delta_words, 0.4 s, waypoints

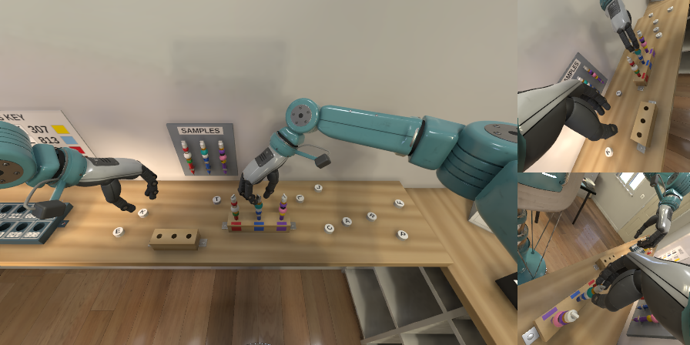R 3 406 320, 0 100 0, -94 0 -34, 18, tips 15 30 124, 24 63 125, 6 64 125. L -264 360 275, 0 100 0, -58 0 -82, 30, tips 15 -24 125, 24 -69 125, 6 -69 125. Base. Head 0 45. Camera 548, 0 71 71, 100 0 0

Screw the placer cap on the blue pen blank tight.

R left 3 away 1 ccw 50 open 1t500500500i500499500m500499500 L left 1 tipaway 0 open 1t500500500i500501500m500500500 B500500500
